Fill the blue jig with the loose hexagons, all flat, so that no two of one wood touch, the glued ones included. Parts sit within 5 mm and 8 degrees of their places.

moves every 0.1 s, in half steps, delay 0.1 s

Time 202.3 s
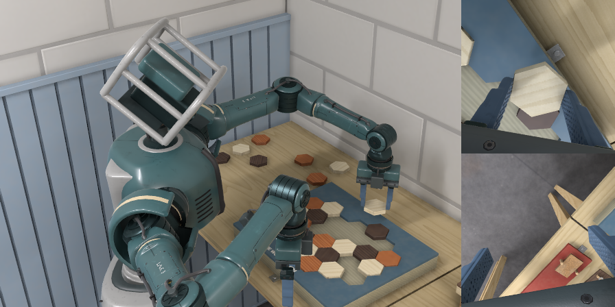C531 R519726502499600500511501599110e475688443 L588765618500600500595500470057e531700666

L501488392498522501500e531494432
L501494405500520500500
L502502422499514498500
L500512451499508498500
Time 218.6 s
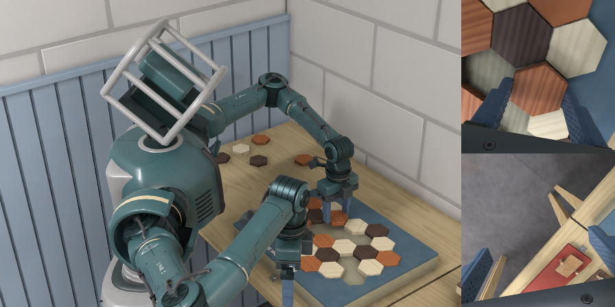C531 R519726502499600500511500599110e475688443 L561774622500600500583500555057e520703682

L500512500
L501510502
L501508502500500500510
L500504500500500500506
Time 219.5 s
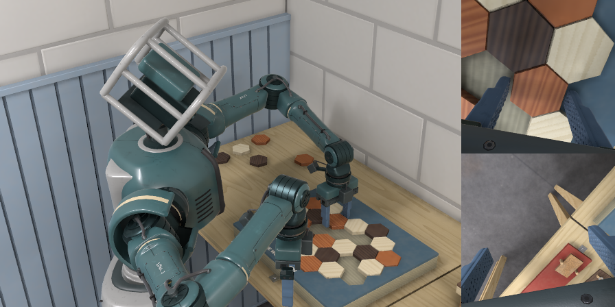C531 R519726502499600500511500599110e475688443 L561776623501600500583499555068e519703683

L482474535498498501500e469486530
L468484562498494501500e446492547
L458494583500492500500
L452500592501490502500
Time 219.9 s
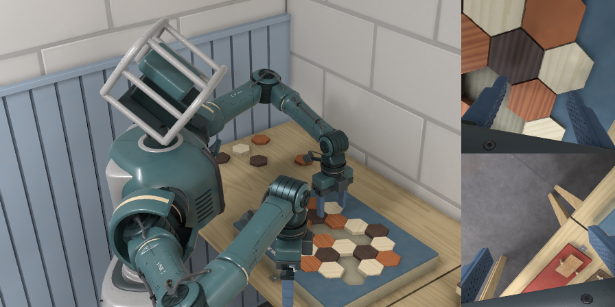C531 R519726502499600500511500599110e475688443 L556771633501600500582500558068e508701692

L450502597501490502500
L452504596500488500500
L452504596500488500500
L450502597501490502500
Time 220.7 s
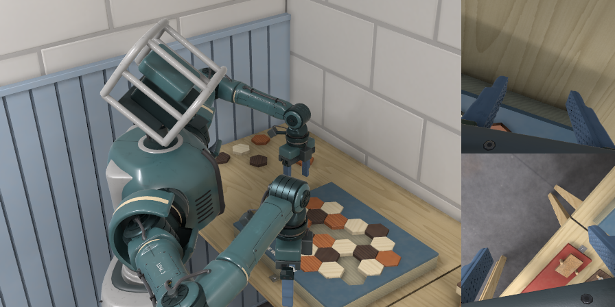C531 R519726502499600500511500599110e475688443 L534772675501600499571500571068e464707707

L452504596501490502500
L452502596500490500500e425512491
L452502596500488500500e435514489
L452504596500488500500e444510488
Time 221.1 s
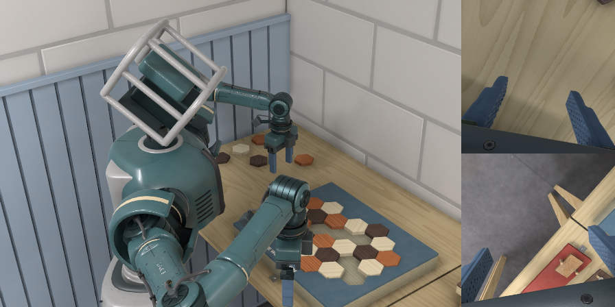C531 R519726502499600500511500599110e475688443 L524773696501600499565500576068e448709705

L450506597501488502500e453504489
L451506594503488501500e466504490
L459512581502492499500e473504491
L467522564500494500500e485502495
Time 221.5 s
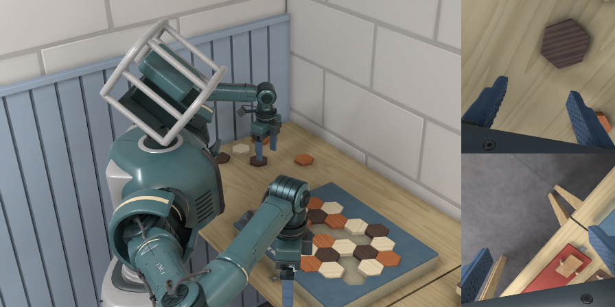C531 R519726502500600500511500599110e475688443 L513774717500600500558500582068e440710703

L480526538e497504499
L493526516
L500516504
hold
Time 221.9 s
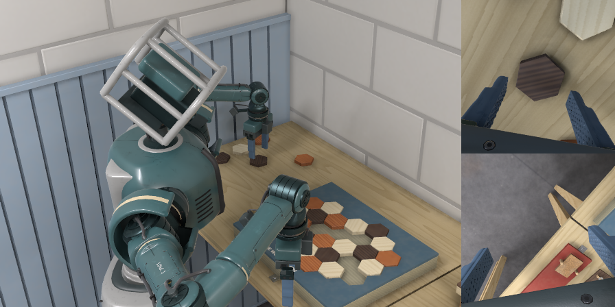C531 R519726502499600500511500599110e475688443 L509780724500600499556500583068e439711702

hold
hold
hold
L498518501
L496534501
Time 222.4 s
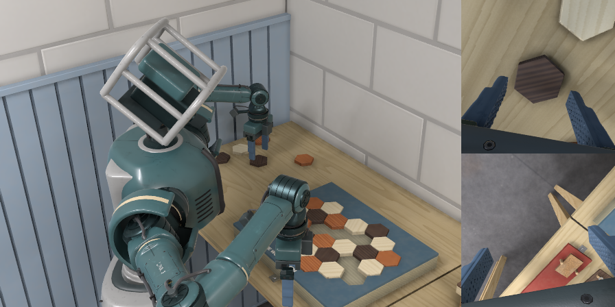C531 R519726502499600500511500599110e475688443 L509781724500600500556500583068e440711703

L499534503
L501522502
L500510500
hold
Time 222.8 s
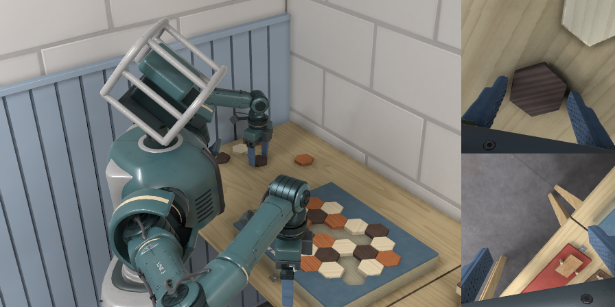C531 R519726502499600500511500599110e475688443 L509787724500600500556500583068e441711703

hold
L500500500500500500482
hold
hold
hold
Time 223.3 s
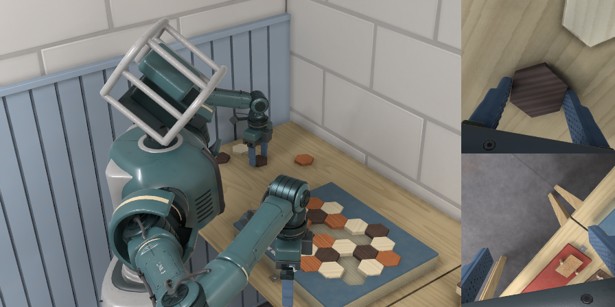C531 R519726502499600500511500599110e475688443 L509787724500600500556500583058e441711703

L500492500
L501478497
L506466487500494500490
L514456469500484500500
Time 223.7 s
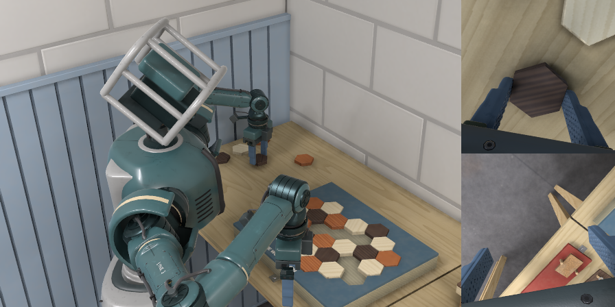C531 R519726502499600500511500599110e475688443 L509783724500600500556500583057e440710703

L524458447500476500500e500502500
L532470429500470500500e512502504
L539480418500466500500e526504507
L540486416500464500500
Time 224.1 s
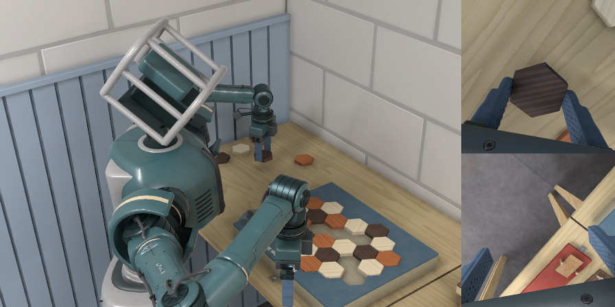C531 R519726502499600500511500599110e475688443 L515776711500600500539500592057e442711703

L540490416500462500500
L537492414500462500500
L539490414500464500500
L539488414499464498500
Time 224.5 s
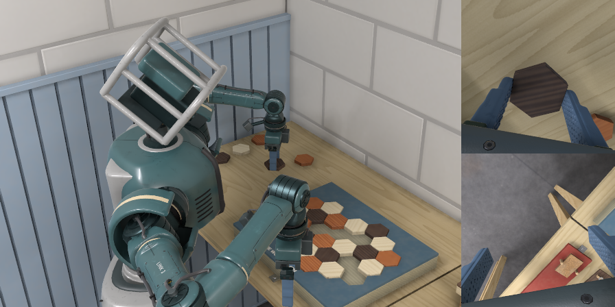C531 R519726502499600500511500599110e475688443 L524773692500600501512499599057e452709706

L539488414499462498500
L539490414499462498500
L539490414500462500500
L540490416500464500500
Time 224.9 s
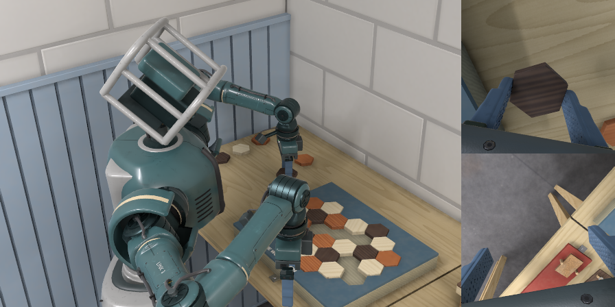C531 R519726502499600500511500599110e475688443 L532771673500600501484499599057e468706706

L540490416499464498500
L539488414499462498500
L537488414497462499500
Re500502500 L539490414497462499500e589480469
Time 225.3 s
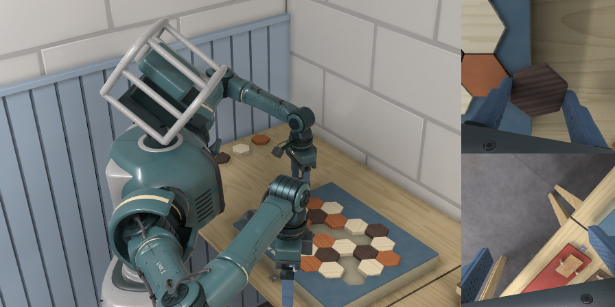C531 R519726502499600500511501599110e475688443 L541768654500600501457499590057e488704703

L540490416500464500500
L540488416500464500500
L537490414499464498500
L539490414499462498500
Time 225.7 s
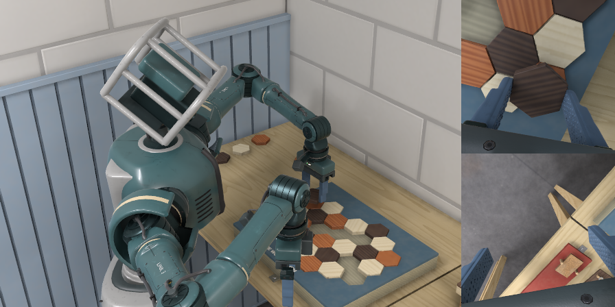C531 R519726502499600500511500599110e475688443 L549766635500600500434500575057e507700693

L540490416499462498500
L539490414499464498500e568484437
L535494420499468498500
L530498430500472500500
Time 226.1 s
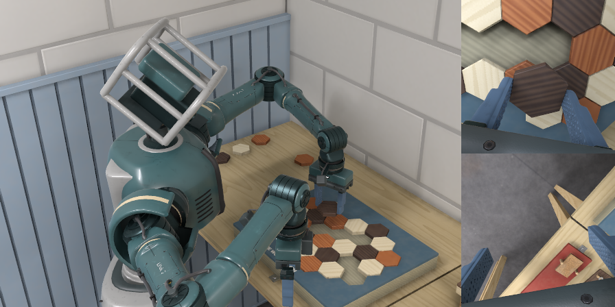C531 R519726502499600500511501599110e475688443 L558764617500600500416500555057e522697679

L522508453500482500500
L513516473499492498500
L505516491
L502508499
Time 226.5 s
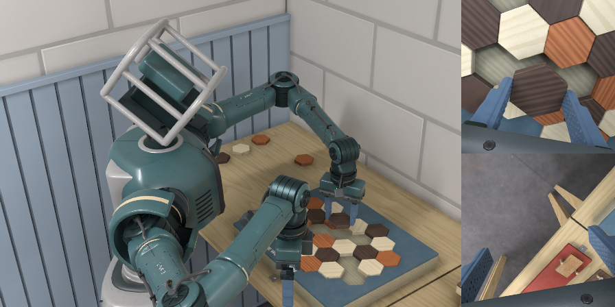C531 R519726502499600500511500599110e475688443 L562766607500600500411500545057e527698672

L500502500
hold
hold
L498522501498500501500
L496540501496500501500
